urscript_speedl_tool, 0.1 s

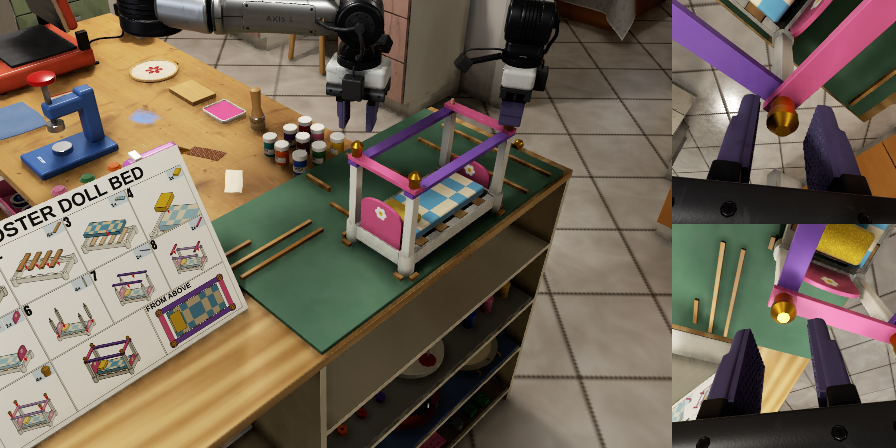R 40 542 956, 1 100 0, 96 0 -26, 34. L 323 584 1054, -1 100 0, 27 0 96, 35. Base. Camera 817, 0 63 78, 100 -1 0

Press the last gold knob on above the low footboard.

speedl(in_tool([0.000, 0.000, 0.000, 0.00, 0.00, 0.00]), a=5) # right
rq_move(162) # right
speedl(in_tool([-0.027, 0.172, -0.035, -0.01, 0.01, -0.44]), a=5) # left
rq_move(161) # left
set_base([0.000, 0.000, 0.00])
